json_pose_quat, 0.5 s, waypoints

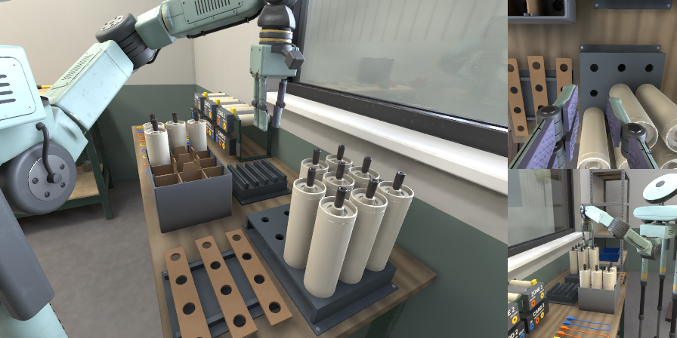R 520 -328 268, 0 1 -100, 64 -77 -1, 28. Base. Camera -2 -407 403, 88 18 -44, 22 -97 5
{"arm": {"position": [0.520, -0.328, 0.268], "rotation": [0.005, -0.941, -0.338, 0.000], "gripper": 0.028}, "base": [0.000, 0.000, 0.000]}

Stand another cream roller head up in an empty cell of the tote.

{"arm": {"position": [0.499, -0.440, 0.254], "rotation": [0.000, -0.941, -0.338, -0.001]}}
